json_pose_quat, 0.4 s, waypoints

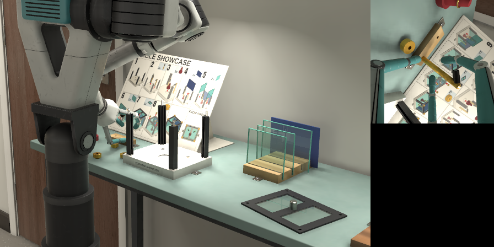R 489 213 52, 81 14 -56, 56 5 82, 46, tips 0 -33 199, 24 14 199, -24 14 199. Base. Camera -995 -998 637, 80 53 -28, 56 -83 1
{"arm": {"position": [0.489, 0.213, 0.052], "rotation": [0.291, 0.584, 0.664, 0.365], "gripper": 0.046, "thumb": [0.000, -0.033, 0.199], "index": [0.024, 0.014, 0.199], "middle": [-0.024, 0.014, 0.199]}, "base": [0.000, 0.000, 0.000]}

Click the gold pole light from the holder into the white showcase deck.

{"arm": {"position": [0.491, 0.218, 0.056], "rotation": [0.086, 0.806, 0.555, 0.185], "thumb": [0.000, -0.032, 0.199], "index": [0.024, 0.013, 0.199]}}
